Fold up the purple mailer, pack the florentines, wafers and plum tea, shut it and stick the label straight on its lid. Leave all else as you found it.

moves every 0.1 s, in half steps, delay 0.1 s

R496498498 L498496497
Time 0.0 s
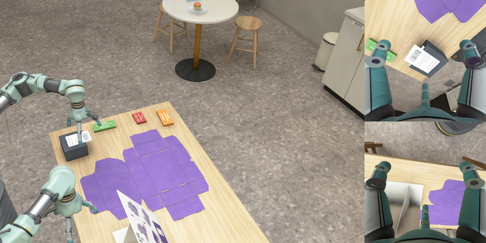C541 R413787431500600500495500600142t500418647i571541647m429541647e376738372 L395792556500600500506500400142t500582647i571459647m429459647e329744579

hold
hold
R499498498
L497498499
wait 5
B500501500
B499503498
B498506497
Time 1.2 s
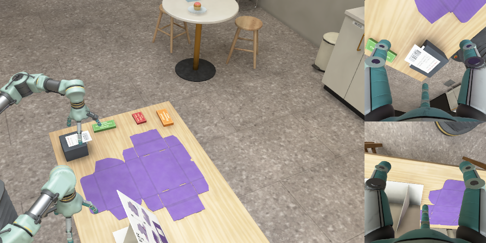C541 R413787431500600500495500600142t500418647i571541647m429541647e376738372 L395792556500600500505500400142t500582647i571459647m429459647e329744579

L497496499 B497510495
B496514494
B494517491
B493520490
B493523488
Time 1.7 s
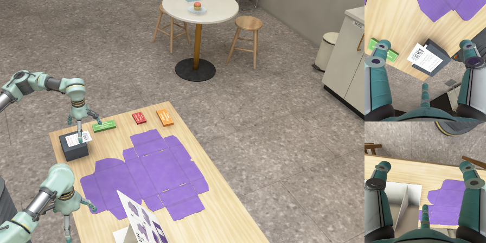C541 R410787435500600500497500600142t500418647i571541647m429541647e371738376 L396792560500600500503500400142t500582647i571459647m429459647e330744585

B492527487
B491530485
R497498499 B490534484
B489536482
B488540480
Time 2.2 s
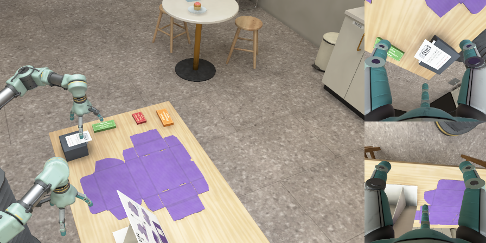C541 R404787442500600500502500600142t500418647i571541647m429541647e362738387 L396792568500600500498500400142t500582647i571459647m429459647e332744597

B487542479
B487546477
B486548476
B485551475
B484553474
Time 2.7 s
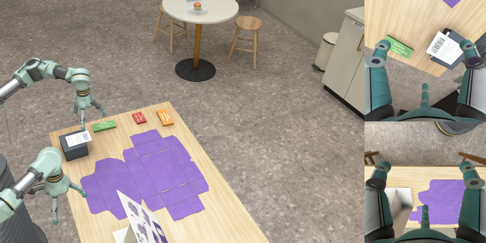C541 R396787454500600500510500600142t500418647i571541647m429541647e350738403 L398792581500600500490500400142t500582647i571459647m429459647e336744615

B484556472
B483559471
B482561470
B482563469
B482565468
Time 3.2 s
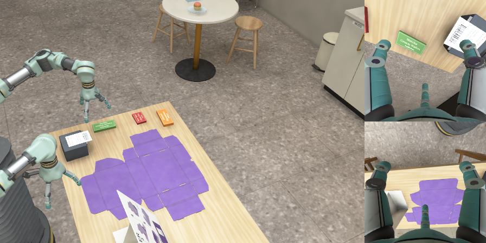C541 R387787471500600500520500598142t500418647i571541647m429541647e335738425 L401792597500600500481500402142t500582647i571459647m429459647e344744637

B481567467
B480569466
B480570465
B479572464
B479573464
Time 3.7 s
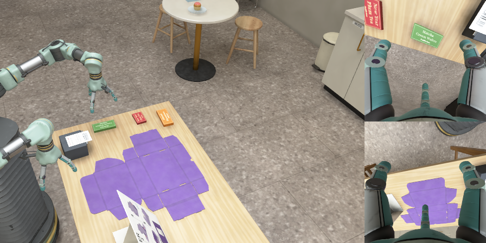C541 R378786494500600500532500595142t500418647i571541647m429541647e322738452 L408792617500600500468500405142t500582647i571459647m429459647e355744662

B479575463
B479576463
B478577462
B478578462
B478578461
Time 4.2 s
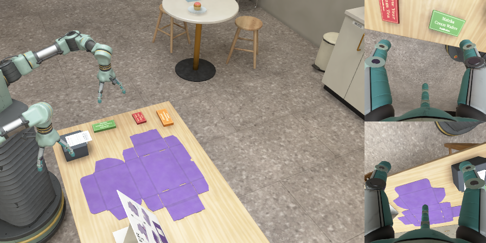C541 R372787516500600500543500590142t500418647i571541647m429541647e311738485 L417792634500600500457500410142t500582647i571459647m429459647e371744688

B478579461
B478579461
B478580461
B478580460
B477580460
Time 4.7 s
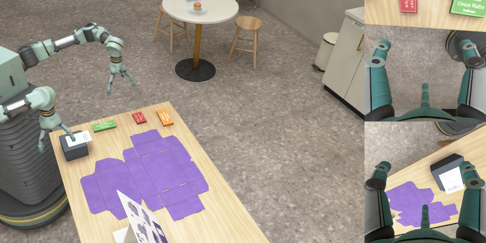C541 R369787542500600500555500584142t500418647i571541647m429541647e304738519 L429792653500600500445500416142t500582647i571459647m429459647e392744712

B478579461
B478578461
B478578461
B478578462
B478577463
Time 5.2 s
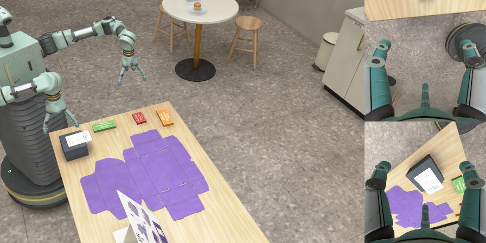C541 R369787568500600500566500575142t500418647i571541647m429541647e301738554 L444792669500600500434500425142t500582647i571459647m429459647e415744734

B479575463
B479574463
B479573463
B479572464
B480570465
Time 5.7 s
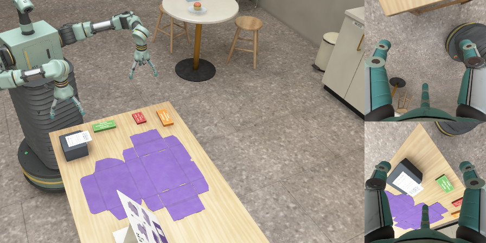C541 R372787592500600500575500566142t500418647i571541647m429541647e303738587 L460792683500600500425500434142t500582647i571459647m429459647e439744750

B481569467
B481567467
B481565468
B482562469
B483560470
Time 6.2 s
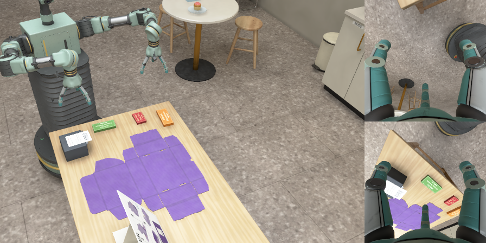C541 R378787614500600500582500557142t500418647i571541647m429541647e309738616 L476792694500600500418500443142t500582647i571459647m429459647e462744763

B483558471
B484556472
B484553474
B485551475
B486548477
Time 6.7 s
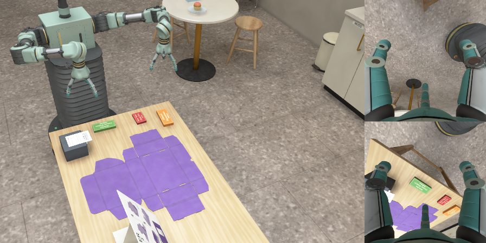C541 R386787632500600500588500548142t500418647i571541647m429541647e316738639 L491792702500600500412500452142t500582647i571459647m429459647e482744771

B487545478
B487541479
B488539480
B489536482
B490533484
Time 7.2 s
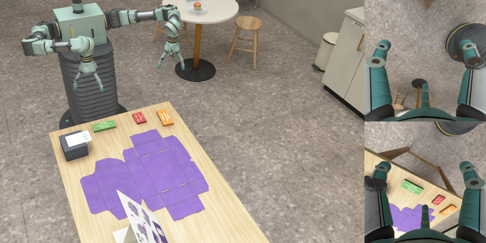C541 R391786644500600500591500542142t500418647i571541647m429541647e322738657 L500792706500600500409500458142t500582647i571459647m429459647e498744776

B491529486
B493526487
B493523489
B494520490
B495516492
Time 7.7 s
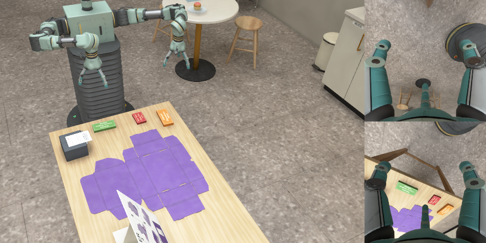C541 R396787651500600500592500538142t500418647i571541647m429541647e327738667 L508792709500600500408500462142t500582647i571459647m429459647e508744779

B496513493
B497509495
B498506497
hold
B500502499
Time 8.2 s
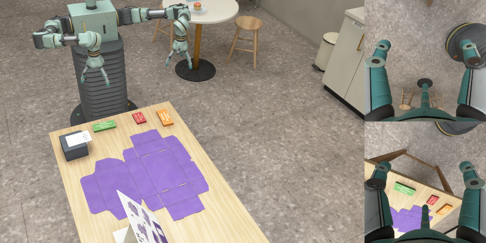C541 R397787654500600500593500536142t500418647i571541647m429541647e329738670 L511792710500600500407500463142t500582647i571459647m429459647e511744780

B501504497
B502508495
B503511494
B504514492
B504518490
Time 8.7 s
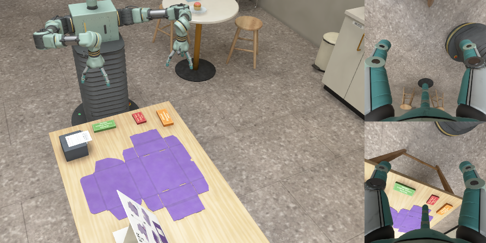C541 R399787654500600500594500535142t500418647i571541647m429541647e332738671 L513792708500600500406500465142t500582647i571459647m429459647e516744778

B505522487
B506525486
B507527484
B508530482
B509534480
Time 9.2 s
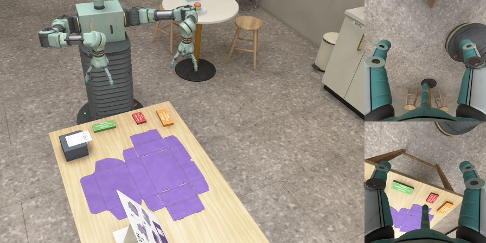C541 R405786655500600500595500530142t500418647i571541647m429541647e338738675 L522792702500600500405500470142t500582647i571459647m429459647e528744772

B509537478
B510540477
B511543475
B512546473
B512548471
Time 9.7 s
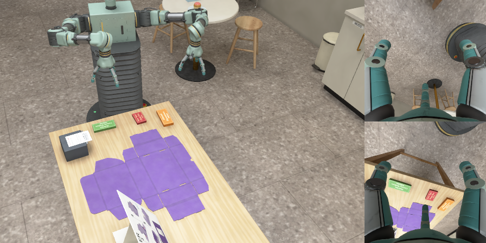C541 R415786654500600500598500522142t500418647i571541647m429541647e350738680 L535792692500600500402500478142t500582647i571459647m429459647e547744761

B513551470
B514553469
B515556468
B515558466
B516560464
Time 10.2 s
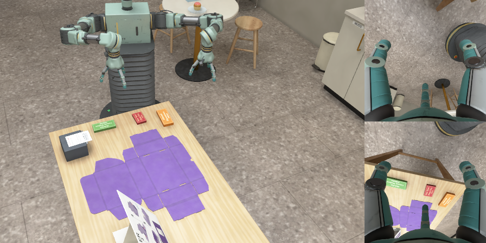C541 R426786653500600500599500512142t500418647i571541647m429541647e366738686 L550792679500600500401500488142t500582647i571459647m429459647e570744744

B517562463
B517565463
B517566461
B518568460
B519569459
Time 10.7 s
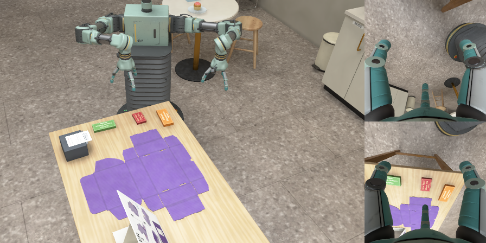C541 R443786649500600500600500498142t500418647i571541647m429541647e386738690 L569792657500600500400500502142t500582647i571459647m429459647e596744721

B520571459
B520572457
B520574457
B520575456
B521575456
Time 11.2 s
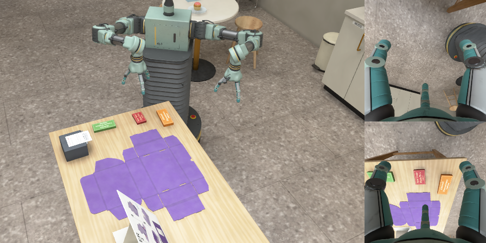C541 R457787643500600500599500485142t500418647i571541647m429541647e409738691 L583792634500600500401500515142t500582647i571459647m429459647e621744690

B521576455
B521577455
B521577454
B522577454
B522578454
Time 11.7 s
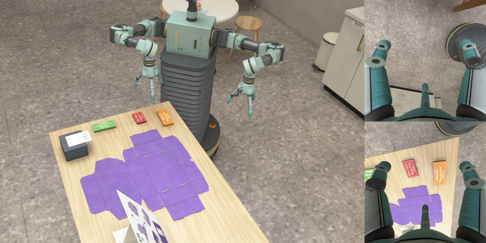C541 R473786634500600500595500469142t500418647i571541647m429541647e433738689 L596792605500600500405500531142t500582647i571459647m429459647e642744654

B521578454
B521578454
B521577455
B521577455
B521576455
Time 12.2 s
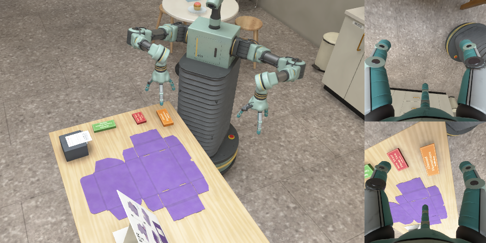C541 R488786622500600500589500454142t500418647i571541647m429541647e456738682 L604792574500600500411500545142t500582647i571459647m429459647e658744616

B521576455
B521575456
B520574456
B520573457
B520572458
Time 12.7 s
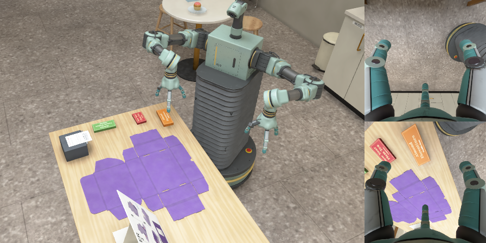C541 R499787608500600500581500441142t500418647i571541647m429541647e478738673 L607792543500600500419500559142t500582647i571459647m429459647e667744576

B519570459
B519569459
B518567460
B518566462
B517563463
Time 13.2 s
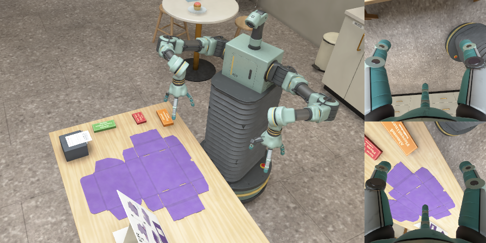C541 R508787594500600500572500430142t500418647i571541647m429541647e496738662 L606792514500600500428500570142t500582647i571459647m429459647e670744539

B516561464
B515559465
B515558466
B515555468
B514552469
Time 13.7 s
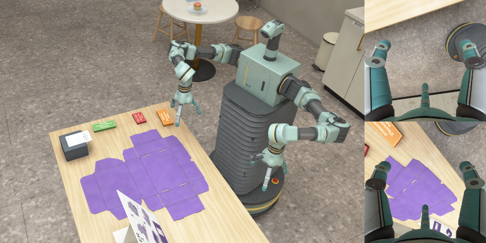C541 R514786581500600500563500422142t500418647i571541647m429541647e510738650 L602792490500600500437500578142t500582647i571459647m429459647e668744507

B513550471
B512547472
B511544474
B511541476
B510539477
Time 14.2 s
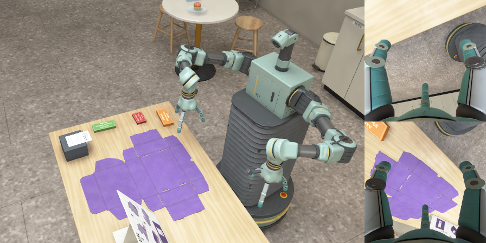C541 R518786569500600500554500416142t500418647i571541647m429541647e520738640 L595792469500600500446500584142t500582647i571459647m429459647e664744482

B509536479
B508533481
B508530483
B507526484
B505523486
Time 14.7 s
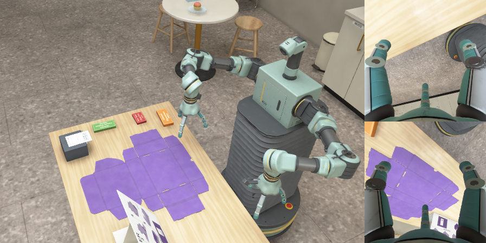C541 R520786562500600500549500413142t500418647i571541647m429541647e527738632 L591792458500600500451500587142t500582647i571459647m429459647e660744465

B504520488
B504517490
B504513492
B502510495
B501507497
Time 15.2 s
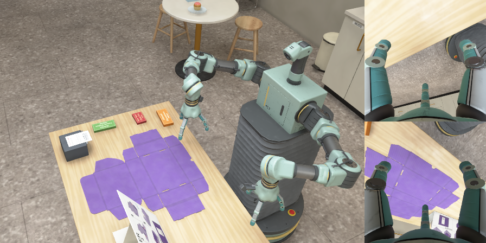C541 R521786558500600500546500411142t500418647i571541647m429541647e530738628 L588792451500600500454500589142t500582647i571459647m429459647e657744457

hold
hold
hold
hold
hold
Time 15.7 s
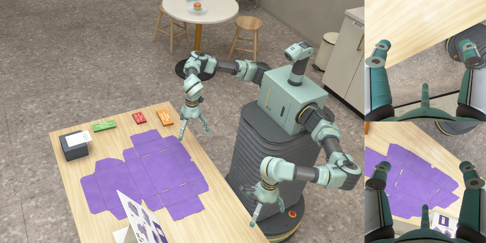C541 R521786558500600500545500411142t500418647i571541647m429541647e530738627 L588792451500600500454500589142t500582647i571459647m429459647e657744457

hold
hold
hold
hold
R502498503500460500500 L502496503500460500500
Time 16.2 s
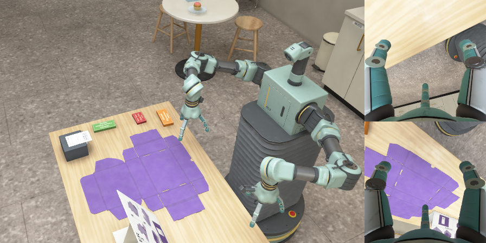C541 R521787558500600500545500411142t500418647i571541647m429541647e530738627 L588792450500600500454500589142t500582647i571459647m429459647e657744457

R502498503500420500500 L501496502500420500500
R501498502500388500500 L501498502500388500500
R501496502500382500500 L501498502500382500500
R501496502500382500500 L502496503499382498500
R502496503499380498500 L502496503499382498500
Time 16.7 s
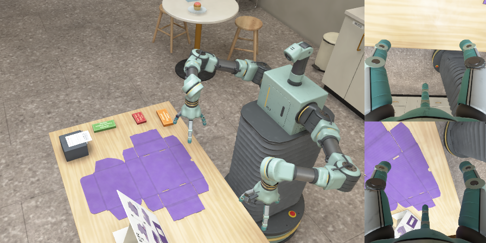C541 R521787558500600501593501463142t500418647i571541647m429541647e531735627 L588792450500600501407500537142t500582647i571459647m429459647e657747456

R502498503499380498500 L500496504499382498500
R495496507499386498500 L500498504498380501500
R469492530500418500500 L500498504498380501500
R434486550498454501500 L502496503500380500500
R400490546498480501500 L502496503500382500500
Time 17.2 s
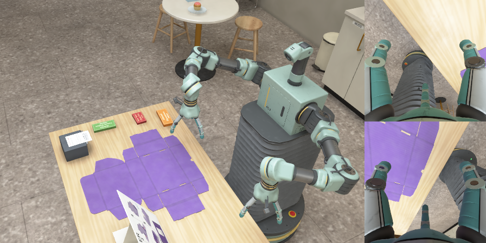C541 R517786561500600501594500533142t500418647i571541647m429541647e532732630 L588792450500600500413500451142t500582647i571459647m429459647e656750456

R384500523500490500500 L499496503500382500500
R386516490500492500500 L499498503499386498500
R395526470500494500500 L500498500500392500500
R421528467 L499498505500420500500
R449522476499496503500 L495500515
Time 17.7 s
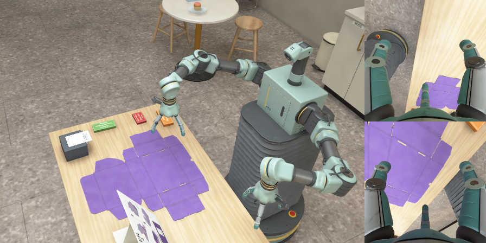C541 R492789559501600500592499539142t500418647i571541647m429541647e533736618 L587792450500600500480500402142t500582647i571459647m429459647e655753455

R475516484 L491500524
R483514491 L488500528
R485514490 L486500529501502502500
R482514489 L485502527
R483514487 L486504524501502502500
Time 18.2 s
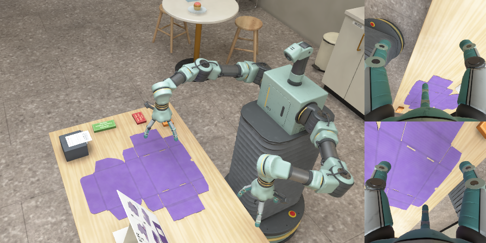C541 R488792556500600500592500540142t500418647i571541647m429541647e535740609 L585793455500600501482501402142t500582647i571459647m429459647e653754456

R482518489502500499500 L486502524
R486518492e543554394 L486502524498502501500
R492512493498498501500e549556393 L479504535499504503500e471516505
R501502497 L463510560499506503500
L455512574500506504500
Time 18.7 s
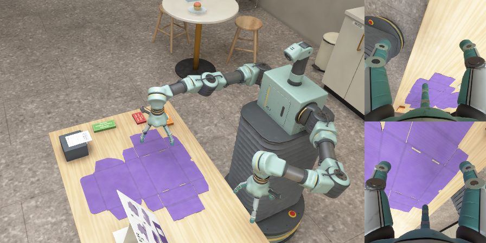C541 R484795553501600500591500541142t500418647i571541647m429541647e543749590 L579795463498600501479500402142t500582647i571459647m429459647e648756456

L466508561
hold
hold
hold
hold
